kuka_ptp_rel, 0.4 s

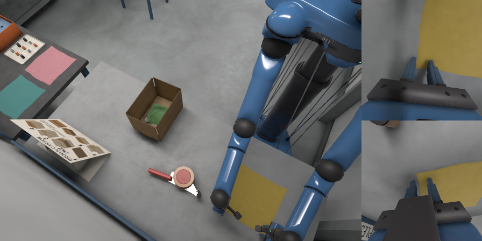R joints -8 43 44 10 -89 98, 655 -92 30, -5 18 -98, -100 -1 5, 30. L joints -5 42 46 10 -90 95, 656 125 31, -4 -17 -98, -100 0 4, 31. Torso joints 696. Base. Camera 820 -169 1239, -34 -26 -90, -52 85 -5

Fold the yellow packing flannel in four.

R: PTP_REL {A1 -0.05, A2 0.04, A3 -1.28, A4 0.01, A5 1.26, A6 -0.18}
L: PTP_REL {A1 -0.03, A2 0.27, A3 -1.79, A4 0.00, A5 1.53, A6 -0.24}
